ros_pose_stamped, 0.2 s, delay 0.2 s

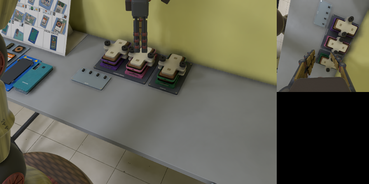R 647 81 199, 0 0 -100, 86 51 0, 60. Base. Camera 23 -338 744, 56 39 -73, 56 -83 -2
pose: {position: {x: 0.6474, y: 0.0812, z: 0.1991}, orientation: {x: -0.493, y: -0.870, z: 0.001, w: 0.001}}
gripper: {position: 0.0599}
base: {forward: 0.0000, left: 0.0000, turn_left: 0.000}

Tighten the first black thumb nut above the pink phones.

finished: true
